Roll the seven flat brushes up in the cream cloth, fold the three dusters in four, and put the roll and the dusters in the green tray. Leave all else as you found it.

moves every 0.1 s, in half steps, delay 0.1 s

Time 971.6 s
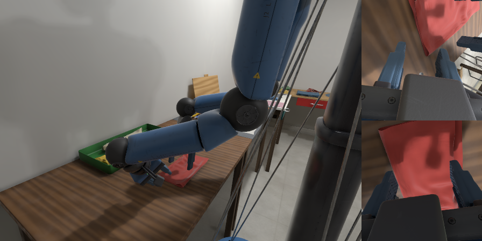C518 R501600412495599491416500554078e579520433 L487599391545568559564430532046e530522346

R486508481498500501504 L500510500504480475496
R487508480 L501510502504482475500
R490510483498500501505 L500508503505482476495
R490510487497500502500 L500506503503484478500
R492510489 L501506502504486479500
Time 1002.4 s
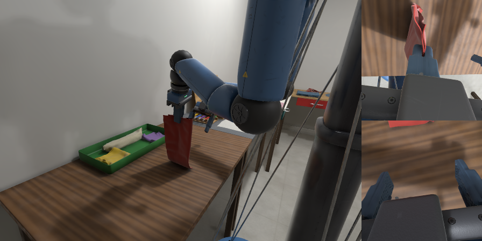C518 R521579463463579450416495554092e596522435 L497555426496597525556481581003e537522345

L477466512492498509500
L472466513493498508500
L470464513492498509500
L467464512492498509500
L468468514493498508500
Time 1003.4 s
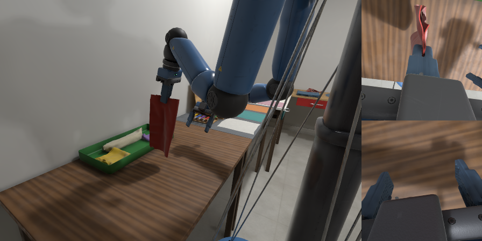C518 R521579463463579450416495554092e596522435 L483540432482598512554499584003e527520363

L498498501498500501500
hold
hold
hold
hold
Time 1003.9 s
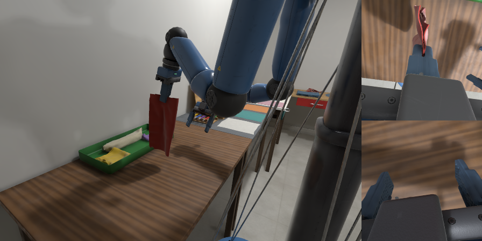C518 R521579463463579450416495554092e596522435 L483539433481598512554500584003e527519363

hold
hold
hold
hold
hold
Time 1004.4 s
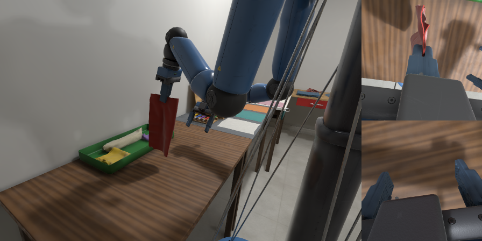C518 R521579463463579450416495554092e596522435 L483539433481598512554500584003e527519363

hold
hold
hold
hold
hold
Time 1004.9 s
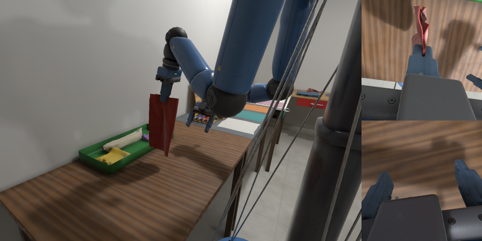C518 R521579463463579450416495554092e596522435 L483539433481598512554500584003e527519363

hold
hold
hold
L496498501
L492496503
L485494506
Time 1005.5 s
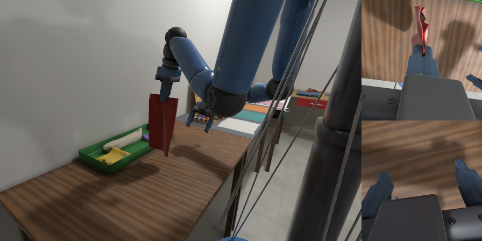C518 R521579463463579450416495554092e596522435 L482539433481598512554500584003e526519364

L476492508501500502500
L470490510
L467490512
L464488515
L462486516
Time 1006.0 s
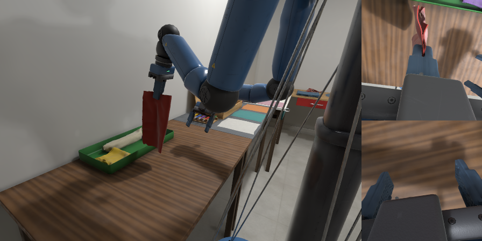C518 R521579463463579450416495554092e596522435 L474537436481597512554500584003e522517369

L461486514
L461488514501500502500
L462488513
L467490512
L468490511
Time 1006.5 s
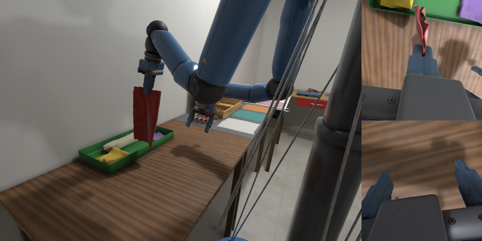C518 R521579463463579450416495554092e596522434 L463533440480597513554500584003e515514375

L468490511499498498500
L468490511498500497500
L467490512498500497500
L465492513498500497500
L465492513498500497500
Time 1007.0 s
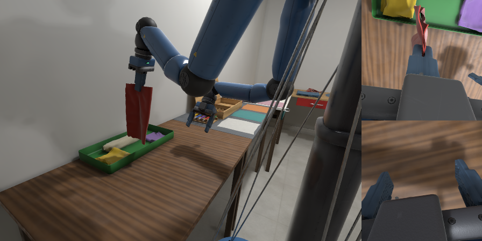C518 R521579463463579450416495554092e596522434 L454531444483598511554500584003e508510381

L466490511498500497500
L466490511498500497500
L468490511496500495500
L470492510496500495500
L472492509498500497500
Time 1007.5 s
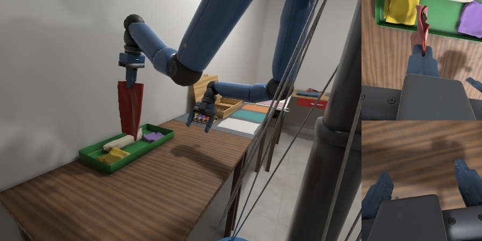C518 R521579463463579450416495554092e596522434 L445529447487599508554500584003e500503387

L474492509498500497500
L480494507498500497500
L485496506498500497500
L488496504
L492496503499500498500
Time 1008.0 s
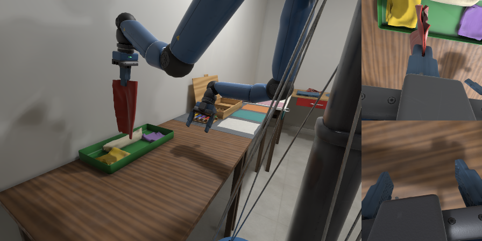C518 R521579463463579450416495554092e596522435 L439527449490599506554500584003e495498391

hold
hold
hold
hold
R500502500 L499502498
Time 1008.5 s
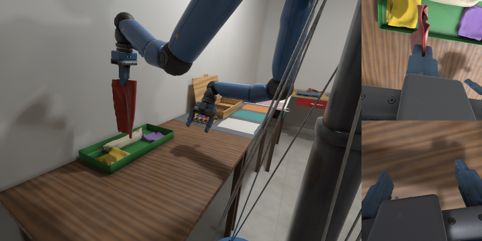C518 R521579463463579450416495554092e596522435 L439527449491599506554500584003e495498391

R500514500e500514500 L499514498e498514501
R500530500e500532500 L500530500e498530501
R500542500e500542500 L500542500e500542500
R500550500e498542501 L500550500e502544499
R500550500e498542501 L500550500e502542499
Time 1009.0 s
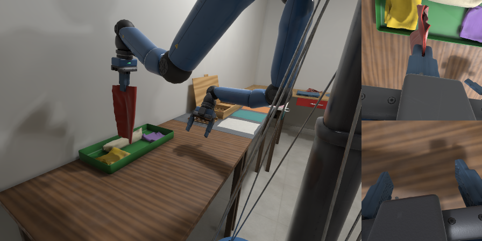C518 R520589463463579450416495554092e596530435 L439537449491599506554500584003e495506391

R500542500e500540500 L502542499e500540500
R500538500e500540500 L502538499e500538500
R500536500e500540500 L502538499e498538501
R500536500e500540500 L500536500e498538501
R500528500e502540499 L500528500e497536502
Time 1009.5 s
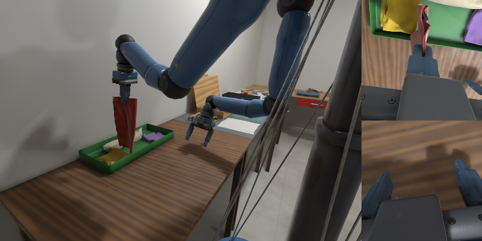C518 R520599463463579450416495554092e596538435 L439547449491599506554500584003e495515390

R500514500e502528499 L500514500e497524502
R502504499
hold
hold
hold
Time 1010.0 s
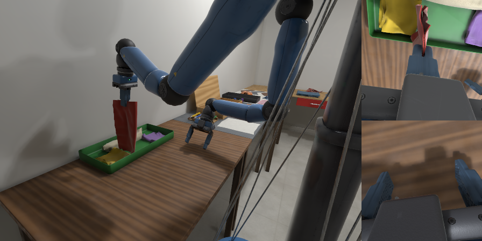C518 R521602463463579450416495554092e596544435 L439550449491599506554500584003e495520391

hold
L500500500
hold
hold
L502502499497500500500
L503506500
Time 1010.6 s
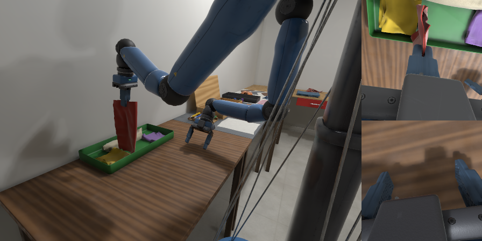C518 R521602463463579450416495554092e596544435 L439550449491599505554500584003e495520391

L502510503494500499500
L502514503493498500500
L504514505493498500500
L506514505494500499500
L508510507496500501500
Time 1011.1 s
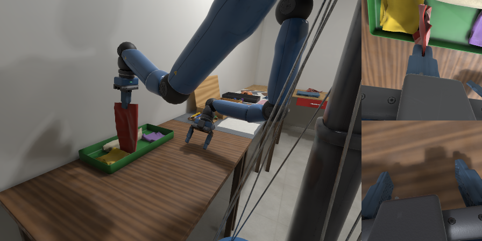C518 R521602463463579450416495554092e596544435 L440553450492600500553505584003e495519393

L507508510494500502500
L508506511494500502500
L510506513494500502500
L509506516494500502500
L510506517494500502500
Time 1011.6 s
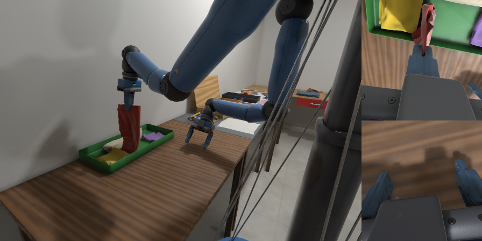C518 R521602463463579450416495554092e596544435 L442556453490599495553509584003e496518395

L513508518495500504500
L513510518495500504500
L510510517495498504500
L512510519495500504500
L513512520495500504500
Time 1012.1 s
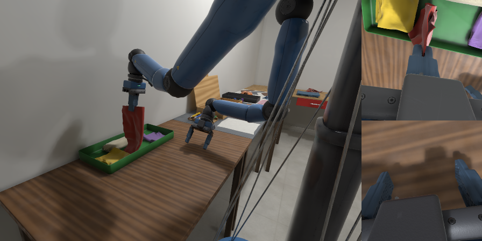C518 R521602463463579450416495554092e596544435 L445558457488599490552515584003e498515400

L513514520495500504500
L514514519497500502500
L513516520497500502500
L514518522497500502500
L514520522
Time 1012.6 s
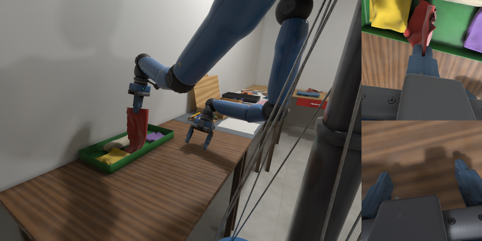C518 R521602463463579450416495554092e596544435 L449563464485598485552521583003e500512405

L513520520498500501500
L513520520498500501500
L514520519
L513520518503500500500
L510522517506500498500
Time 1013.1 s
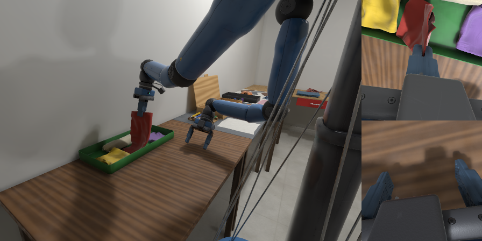C518 R521602463463579450416495554092e596544435 L452568469484597484552522583003e501508409

L510522517506500498500
L512520516504500499500
L511522514504500499500
L508524514506500498500
L508524514509502498500
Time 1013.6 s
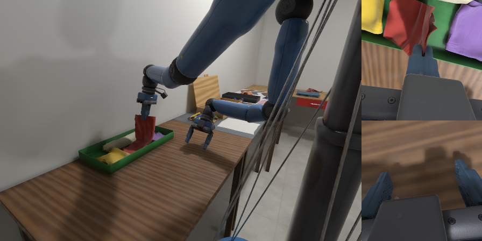C518 R521602463463579450416495554092e596544435 L455574473485598488552518584003e502507410

L510524513509502498500
L508524511508500497500
L504518509508500497500
L502510506506500498500
L502506503503500498500
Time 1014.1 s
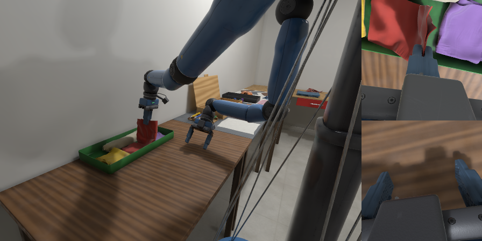C518 R521602463463579450416495554092e596544435 L457581477488599496553510584003e502507410

hold
hold
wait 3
L500494500500500503500
L500488503501498504500
L499482506501496504500
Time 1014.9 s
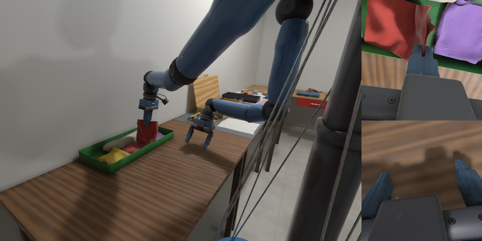C518 R521602463463579450416495554092e596544435 L457581477488599497553509584003e502507410

L497478510500496507500
L497480510500496507500
L499486508501496504500
L499496508502498503500
L499502508504498502500
